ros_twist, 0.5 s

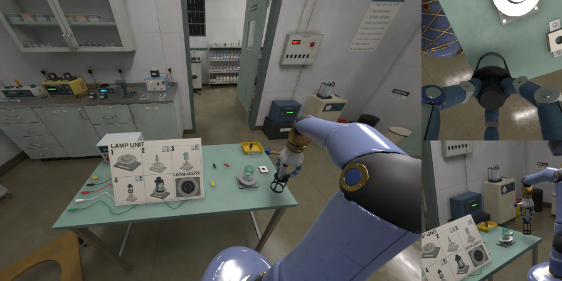R 435 -185 975, 0 0 -100, 68 -73 0, 25, tips 0 -21 146, 18 10 146, -17 10 146. Camera 28 149 1467, 81 -2 -59, -3 -100 0

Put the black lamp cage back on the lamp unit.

twist: {linear: {x: 0.001, y: 0.004, z: 0.110}, angular: {x: 0.00, y: 0.00, z: 1.92}}
gripper: {position: 0.010}
thumb: {thumb_x: 0.000, thumb_y: 0.000, thumb_z: 0.000}
index: {index_x: 0.000, index_y: 0.000, index_z: 0.000}
middle: {middle_x: 0.000, middle_y: 0.000, middle_z: 0.000}
